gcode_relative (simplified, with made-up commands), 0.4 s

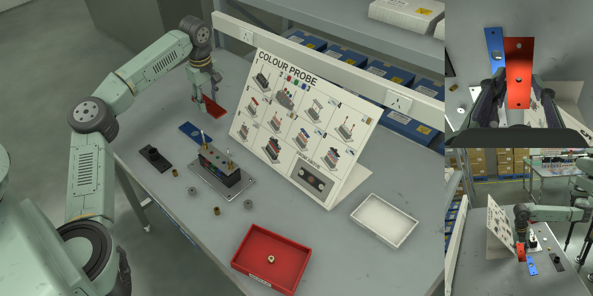R 774 323 123, 1 1 -100, 100 -8 1, 44. Base. Camera 267 -413 820, 41 56 -72, 73 -67 -11

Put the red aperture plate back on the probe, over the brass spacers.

G91 G1 X-49.3 Y-70.4 Z45.1 A0.0 B0.1 C1.6 S37.9
